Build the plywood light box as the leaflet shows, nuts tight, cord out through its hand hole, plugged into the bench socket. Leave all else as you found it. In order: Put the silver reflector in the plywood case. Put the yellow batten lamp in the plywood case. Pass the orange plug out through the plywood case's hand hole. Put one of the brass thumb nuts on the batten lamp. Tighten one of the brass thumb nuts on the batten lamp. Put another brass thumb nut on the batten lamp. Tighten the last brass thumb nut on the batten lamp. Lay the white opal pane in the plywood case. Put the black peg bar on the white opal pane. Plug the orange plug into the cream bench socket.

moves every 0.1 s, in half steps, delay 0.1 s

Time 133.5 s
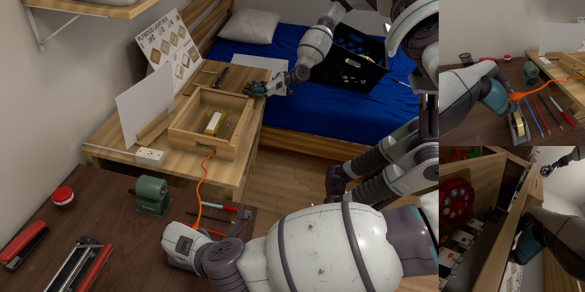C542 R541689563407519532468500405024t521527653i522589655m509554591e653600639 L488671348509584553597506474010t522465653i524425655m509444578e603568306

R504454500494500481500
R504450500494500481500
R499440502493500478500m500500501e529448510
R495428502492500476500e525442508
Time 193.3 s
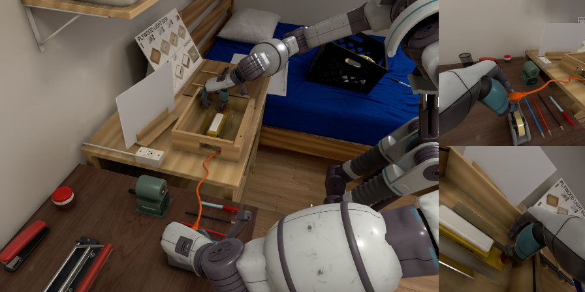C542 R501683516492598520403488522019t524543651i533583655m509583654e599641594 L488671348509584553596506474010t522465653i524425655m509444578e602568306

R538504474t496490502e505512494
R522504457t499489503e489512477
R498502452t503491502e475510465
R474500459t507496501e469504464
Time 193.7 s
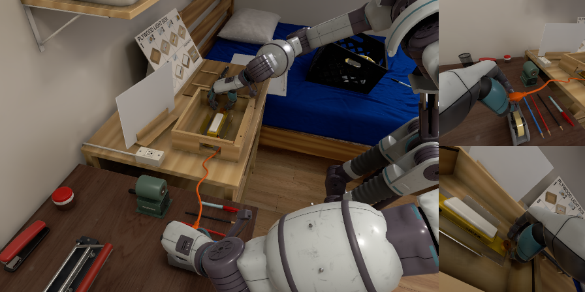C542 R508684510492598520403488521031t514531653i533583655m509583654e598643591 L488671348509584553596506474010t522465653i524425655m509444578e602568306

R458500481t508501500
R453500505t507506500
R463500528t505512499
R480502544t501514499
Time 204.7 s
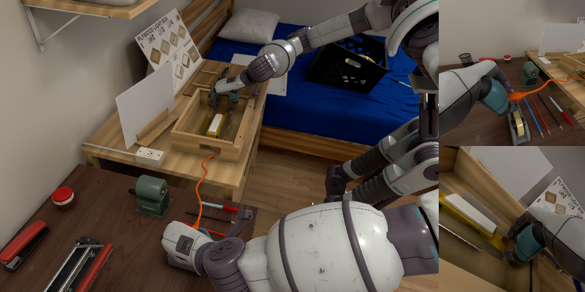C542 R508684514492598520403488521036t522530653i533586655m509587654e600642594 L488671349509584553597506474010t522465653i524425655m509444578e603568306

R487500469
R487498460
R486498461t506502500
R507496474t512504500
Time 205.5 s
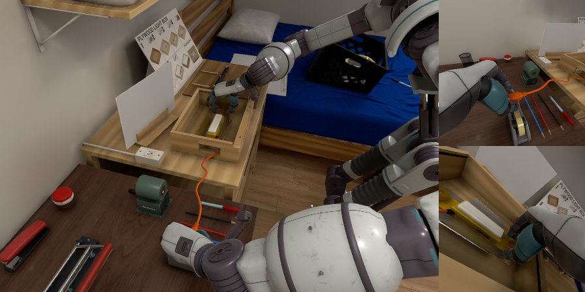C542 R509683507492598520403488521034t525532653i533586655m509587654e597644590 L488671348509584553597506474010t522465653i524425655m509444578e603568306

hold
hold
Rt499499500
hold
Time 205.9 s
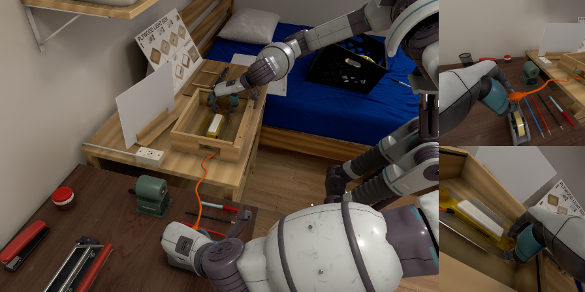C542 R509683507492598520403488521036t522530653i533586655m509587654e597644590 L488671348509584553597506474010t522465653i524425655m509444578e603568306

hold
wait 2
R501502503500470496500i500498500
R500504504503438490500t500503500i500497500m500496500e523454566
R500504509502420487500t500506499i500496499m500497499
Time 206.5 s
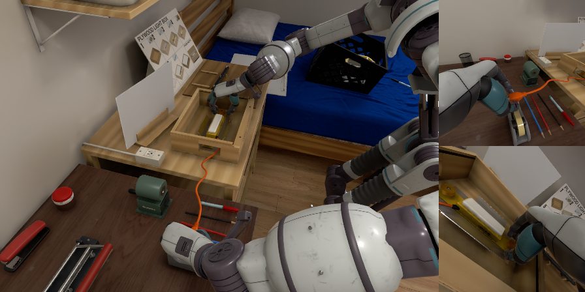C542 R509684507492598520400491500035t522530653i533585655m509586654e599639596 L488671348509584553596506474010t522465653i524425655m509444578e602568306

R500502509500416487500t500501500i500498500m500499500e521430574
R501502507498426490500t500501500i500498500m500499500e515434559
R500502504497442492500t500507498i500495499m500496499
R500502500496466494500t501518495i500491497m500491497
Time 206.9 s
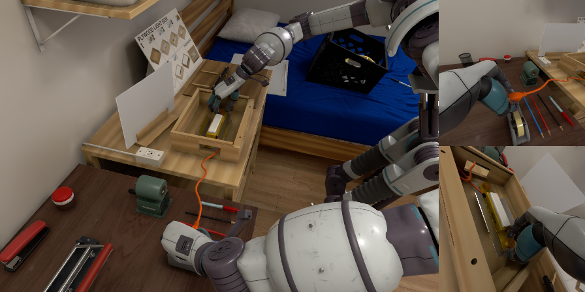C542 R509684509490598516414499449027t522534653i533580654m509583654e602626608 L488671348509584553596506474010t522465653i524425655m509444578e602568306

Rt503529491i499486496m499486495
Rt503527491i499486496m499488496
R502502496501502498500t503527491i499484495m500492497
R500502496501518498500t503527490i498482494m500494498
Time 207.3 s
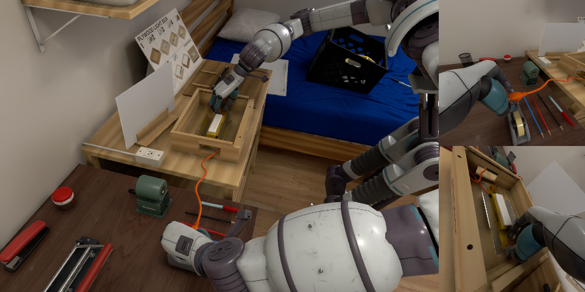C542 R509684509490598514416500446016t522540652i533580654m508573651e602625609 L488671348509584553596506474010t522465653i524425655m509444578e602568306

R498502495500536500500t503527490i498481494m500493498
R498502495500546500500t504528490m500492498
R498502495500548500500e482530466
R497502496501548498500
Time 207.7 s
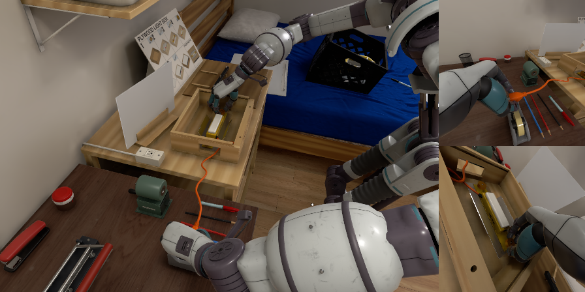C542 R509684509495599516404500473015t517540652i534577654m509574652e600631604 L488671348509584553597506474010t522465653i524425655m509444578e603568306

R497502496501546498500t510529489i497485495m499490496
R499502497502548501500
R499502497502548501500
R497502496503548499500t514528490i497485495m500493497e474524451
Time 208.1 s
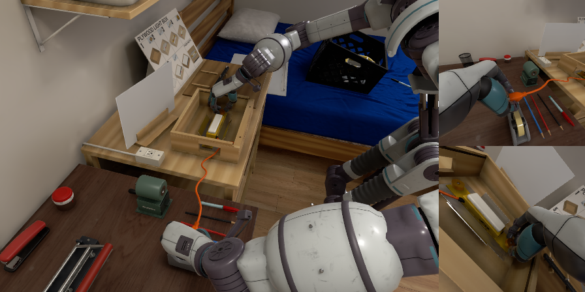C542 R509685509501599516400500507012t514541651i534576654m508572651e597638596 L488671348509584553596506474010t522465653i524425655m509444578e603568306

R497502496503550499500
R497502496503550499500t516528490
R497502496503546499500t517527490
R497502496503530499500t519526490m499494497
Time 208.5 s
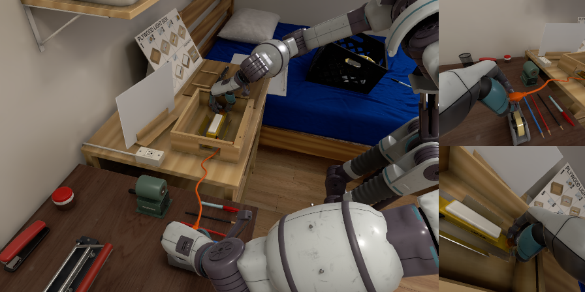C542 R509684509507599515408500539011t512542651i535576654m509572651e593643586 L488671348509584553597506474010t522465653i524425655m509444578e602568306

Rt521525491i496487495
Rt523524492i496487496
Rm500494498
Rt524524492
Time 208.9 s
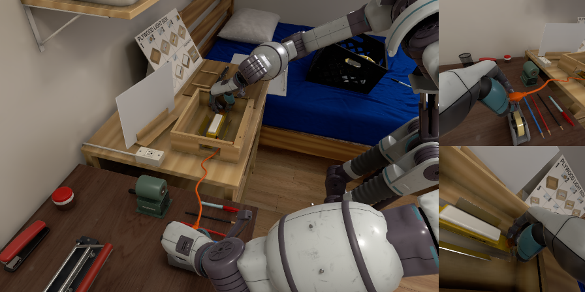C542 R509684509507599516410500543011t511542651i535576654m508572652e592644584 L488671348509584553597506474010t522465653i524425655m509444578e602568306

Rm500495498
Rt515521494i497487496
Rt510509498i498494498m500498499
Rt499500500i500499500m500501500
Rt500499500i500501500
Rm500501500
Rt502499500i500501500m500501500
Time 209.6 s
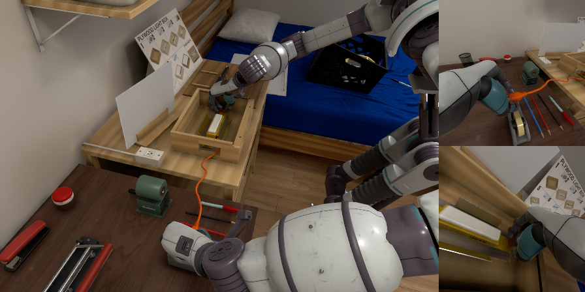C542 R508685509507598516410500544014t509541651i535577654m508573652e592644584 L488671348509584553597506474010t522465653i524425655m509444578e602568306

Rt503498500i500502500m500502500
Rt505494501i500505500m500506501
Rt509493502i499506500m501509502
Rt512493502i499504500m501509502
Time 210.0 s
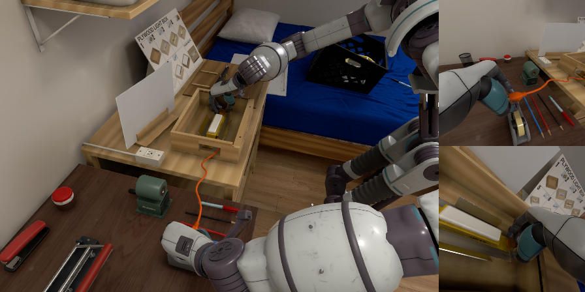C542 R509685508508598516410500544022t512536651i535581654m508578652e592644584 L488671348509584553597506474010t522465653i524425655m509444578e603568306

Rt507497501i499501500m501504501
R500500500500486500500t503500501i499499500m500500501e503488517
R500500500500466500500
R502498501500452500500
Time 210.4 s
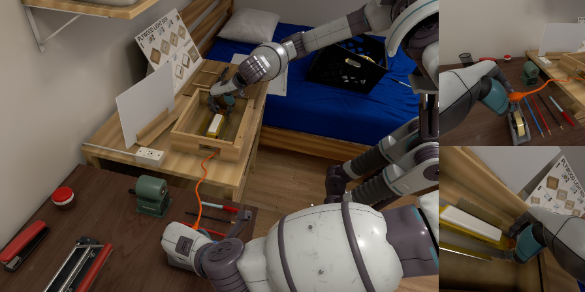C542 R508685508507598517407500538030t521532653i534583654m509583654e592642587 L488671348509584553597506474010t522465653i524425655m509444578e602568306

R504500500498446499500e524470557
R504498502497450501500
R503500504497458501500t500502500
R502500501497474501500t500505500i500497500m500496500
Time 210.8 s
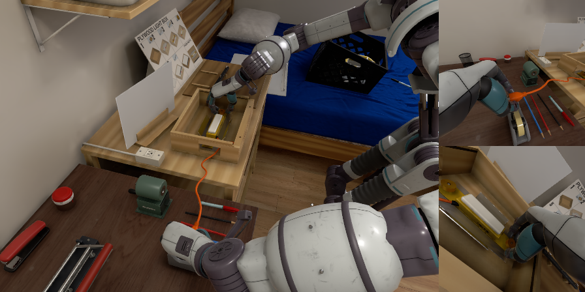C542 R509685508500598518400500502029t521533653i534583654m509582654e597636597 L488671348509584553597506474010t522465653i524425655m509444578e602568306

Rt500506500i499500500m500495500
R500500500500498500500t500506500i500499500m500495500
Rt500500499m500495500
Rt501503499i500498500m500499500
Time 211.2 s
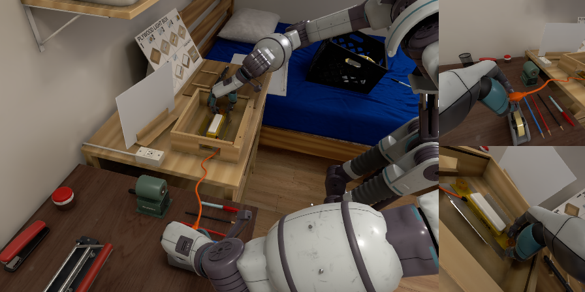C542 R509685509499598518400500494024t521537654i533584655m509578655e598635598 L488671348509584553597506474010t522465653i524425655m509444578e602568306

Rt502514496i499492498m500496498
Rt503527491i498487496m500491495
Rt504535487i498482494m499486493
R499500497498512499500m499488494
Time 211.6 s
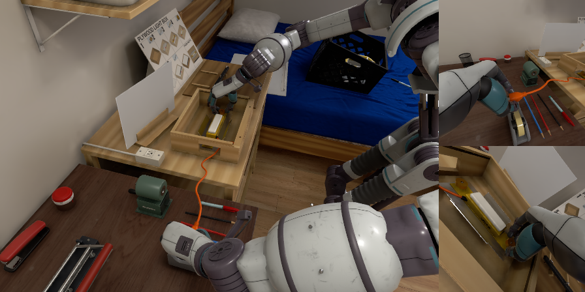C542 R509685509499598518400500494020t521539653i533583655m509575653e598636598 L488671348509584553596506474010t522465653i524425655m509444578e602568306

R497498496498532499500i498481494m499490495
R496498494500544500500i498481494m500496498e474520458
R495498493501546498500i498481494m500497499
R495498493501546498500t509528489
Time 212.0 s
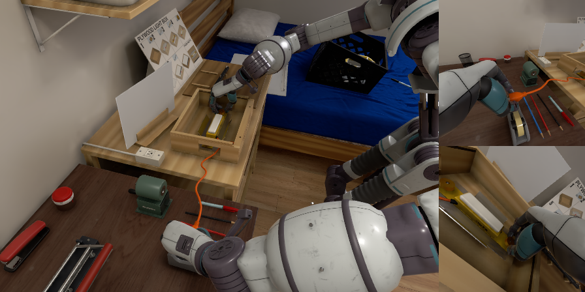C542 R509685509503599516402500518012t517543652i534581654m508570651e595640592 L488671348509584553596506474010t522465653i524425655m509444578e603568306

R495498493501546498500
R496498494503534499500i497486495
R496498494502516501500t514526490
Rt514524491m500497499
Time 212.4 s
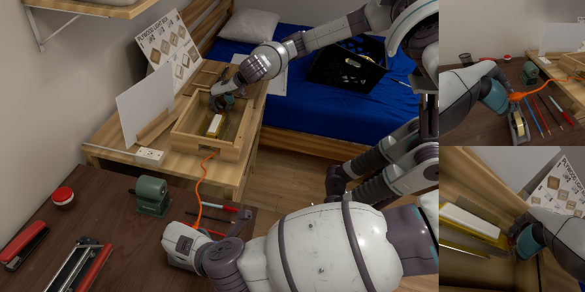C542 R509685509507599515410500544010t514544651i534579654m508570651e592644584 L488671348509584553596506474010t522465653i524425655m509444578e603568306

hold
R496496494501500498500t514523492
Ri498485495m500499500
Rt515523492
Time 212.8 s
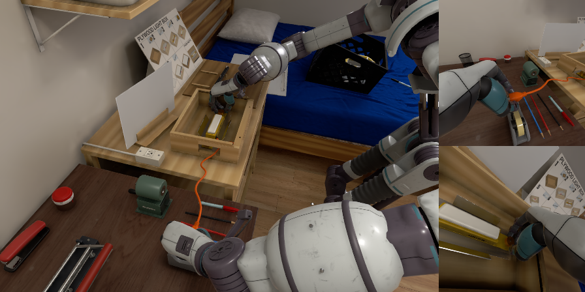C542 R509685509507599515410500544009t515545651i533581654m508569651e592644584 L488671348509584553597506474010t522465653i524425655m509444578e603568306

hold
Rt515521492
R497498496m500501500
Rt515520493
Rt515519493
Rt509511497i498491498m500499500
Rt501502500i500498500m500499500
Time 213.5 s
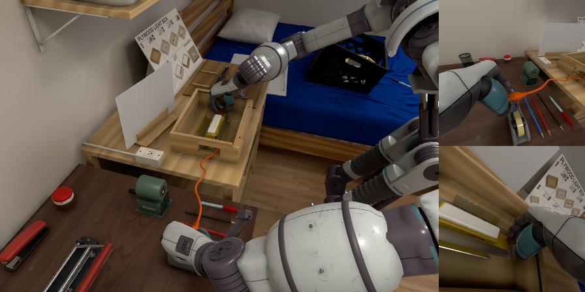C542 R509685509507599516410500544010t516545651i534581654m508569651e592644584 L488671348509584553597506474010t522465653i524425655m509444578e602568306

Rt500499500i500501500m500499500
Rm500501500
Ri500501500m500502500
Rt502500500i500501500m500503500
Rt502497500i500505500m500506500
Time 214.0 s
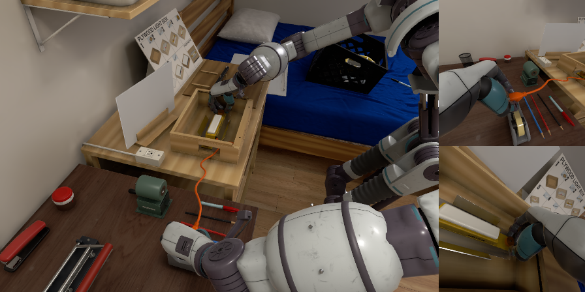C542 R509685509508598516410500544013t515542652i534583654m508570651e592644584 L488671348509584553597506474010t522465653i524425655m509444578e603568306

Rt504492501i500506500m501512502
Rt506490501m501514503
Rt506492501i499501500
R500486500t503497501i499498500m501503502e494490504
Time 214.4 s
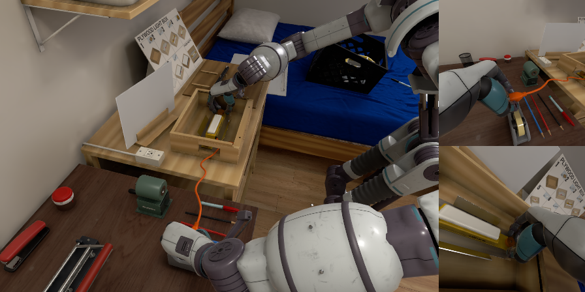C542 R508685508508598515410500544033t520533653i534588654m509584654e592644584 L488671348509584553597506474010t522465653i524425655m509444578e603568306

R500450500e484478505
R500420500t500501500i500497500e478470504
R500410500t500501500i500497500m500499500e474468502
R496412498499500502500t500497500i500502500m500504500e473468500
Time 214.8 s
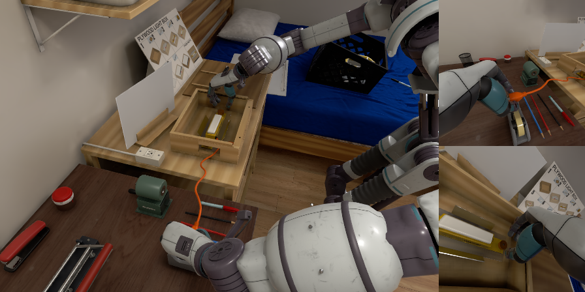C542 R508671508507599515410500544031t522533653i534585654m509583655e587638585 L488671348509584553597506474010t522465653i524425655m509444578e602568306

R487418495499498506500t500495500i500504500m500505500e476470499
R473428491497498514500i500503500e480474499
R458438485493496523500i500501500e487480503
R449448481491494531500e495488506
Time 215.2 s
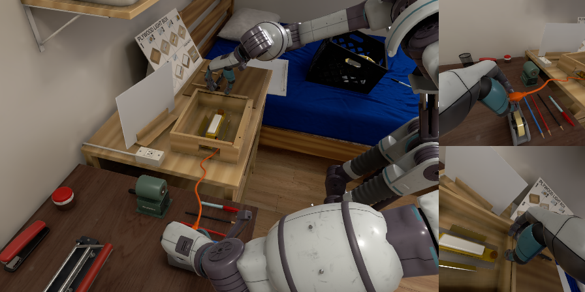C542 R502655506497599512410492543039t521528653i534588654m509588655e583633585 L488671348509584553597506474010t522465653i524425655m509444578e602568306

R445450481491494536500e497492505
R443450480491494536500e500494504
R443452480491492536500e500496504
R442452482488492537500e503500504
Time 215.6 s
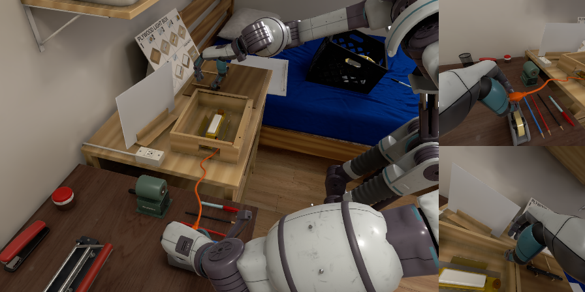C542 R489644502472596505413472540040t521528653i534588654m509588655e582631585 L488671348509584553597506474010t522465653i524425655m509444578e602568306

R442454482488494537500e504502502
R442452482490494537500e501502498
R443456480490492537500e502506496
R440460481489492535500e499508493
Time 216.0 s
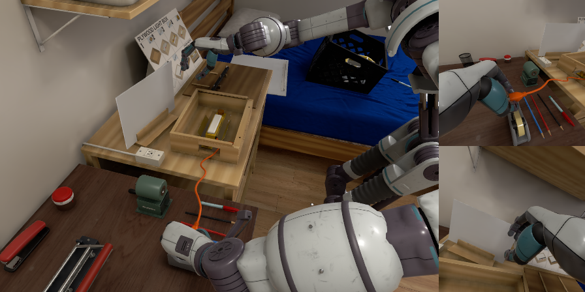C542 R476633497448585497420453538040t521528653i534588654m509588655e582631585 L488671348509584553597505474010t522465653i524425655m509444578e602568306

R433464481489494530500e495506488
R425476484491496522500e484500478
R411486486493498505500e468486466
R400494485493498492500e454472454
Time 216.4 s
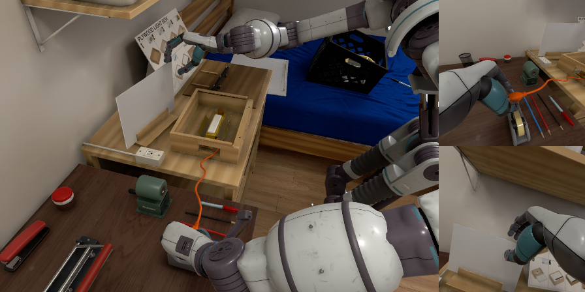C542 R459627493438577490426445539040t521528653i534588654m509588655e578630580 L488671348509584553596506474010t522465653i524425655m509444578e603568306

R395498486494500486500e449464447
R412504488496500487500e458470451
R452502493e478484473
hold
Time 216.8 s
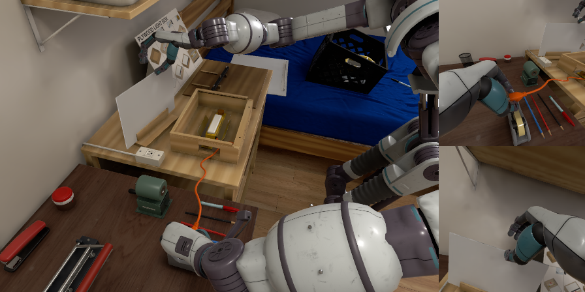C542 R442627491445582487421453541040t521528653i534588654m509588655e569623570 L488671348509584553597505474010t522465653i524425655m509444578e602568306

R503500504
hold
hold
hold
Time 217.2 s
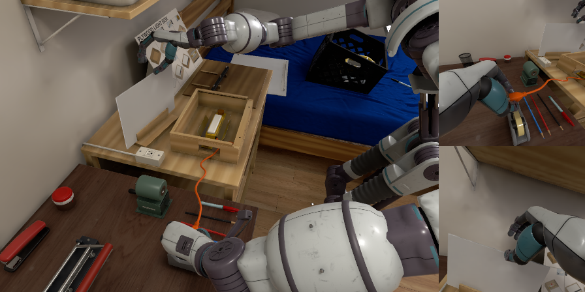C542 R442627491444582487422453541040t521528653i534588654m509588655e569624571 L488671348509584553597506474010t522465653i524425655m509444578e603568306

R496502498
R498502499
hold
hold
hold
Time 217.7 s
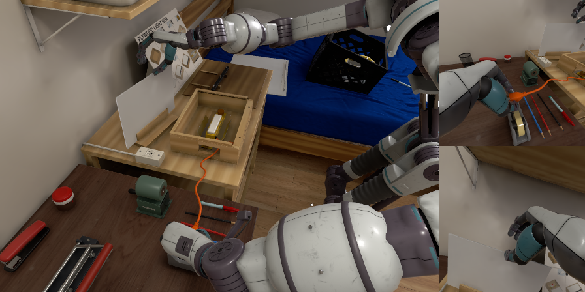C542 R442627491444582487422453541040t521528653i534588654m509588655e569624570 L488671348509584553597506474010t522465653i524425655m509444578e602568306

hold
R496514494495500488500
R494528490487500478500
R493532487485498472500
R494534490487498473500
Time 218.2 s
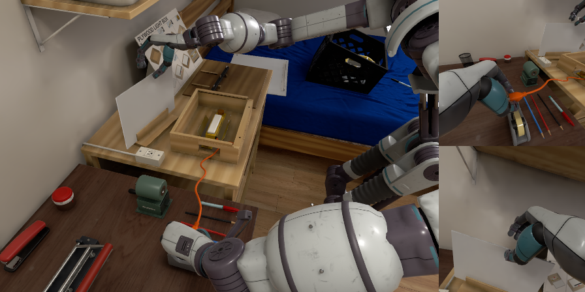C542 R441633489456587481416467543040t521528653i534588654m509588655e567624567 L488671348509584553597506474010t522465653i524425655m509444578e602568306

R493534487488500476500e486490479
R492540485488500476500
R490542484489500478500
R491548482490500479500
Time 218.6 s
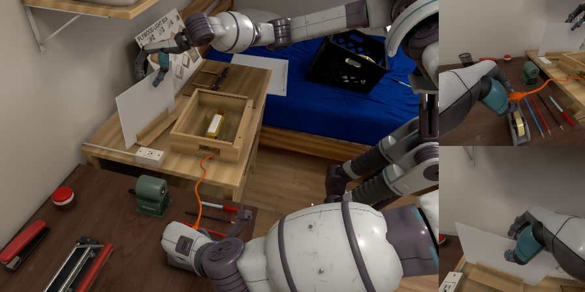C542 R440641485472592472412486545040t521528653i534588654m509588655e565623562 L488671348509584553597506474010t522465653i524425655m509444578e602568306

R490550484491500482500
R493546483491500482500
R496528491
hold
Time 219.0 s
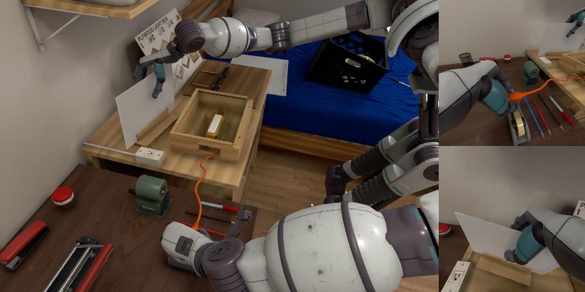C542 R439650482483593467411500546040t521528653i534588654m509588655e563624556 L488671348509584553597505474010t522465653i524425655m509444578e603568306

R500498500500500500500
Rt500502500i500499500m500498500
R500500500t500505500i500496500m500494500
hold
